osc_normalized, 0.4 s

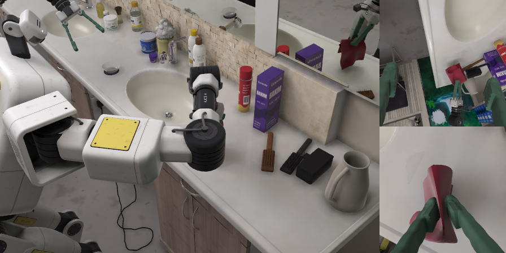R 643 -260 1002, 37 23 -90, 57 -82 2, 8. L 487 381 1173, 19 -68 -71, 92 -13 37, 124. Camera -115 -1143 1953, 46 63 -63, 79 -61 -4

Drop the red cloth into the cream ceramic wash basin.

[0.101, 0.503, 0.112, 0.019, -0.217, 0.374, 0.93, 0.000, 0.000, 0.000, 0.000, 0.000, 0.000, -1.00]
